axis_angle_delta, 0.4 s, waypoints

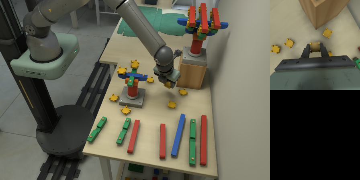R 675 -33 820, 18 32 -93, 89 -46 1, 33. Base. Camera 663 -810 1524, -14 70 -70, 98 20 1

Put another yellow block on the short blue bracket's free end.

position: -7.5 -4.2 13.9; rotation: -0.01 0.01 1.00 22.4; gripper: 0.0
